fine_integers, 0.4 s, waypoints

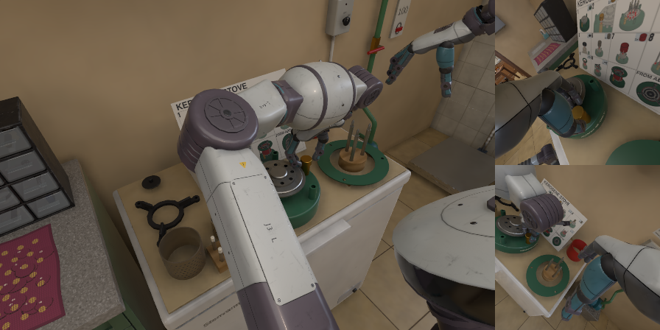R 594 -439 323, -1 0 -100, 94 34 -1, 119, tips 21 -14 152, 30 130 154, 6 130 155. L 679 -149 132, 0 -1 -100, -27 -96 1, 38, tips 22 -28 153, 34 -87 155, 9 -87 154. Camera 143 308 720, 68 -33 -66, -48 -88 -5
59388,-43918,32319,-17955,-25721,137,11900,2132,-1359,15191,2995,12960,15360,574,13027,15451,67876,-14934,13203,31078,-4209,40,3805,2175,-2842,15317,3395,-8700,15455,928,-8675,15424

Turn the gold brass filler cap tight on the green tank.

59448,-43853,32294,-17950,-25720,109,11900,2125,-1353,15192,2996,12954,15362,572,13023,15453,67817,-14891,13076,31160,4335,-65,3860,2220,-2802,15317,3396,-8719,15459,925,-8718,15441
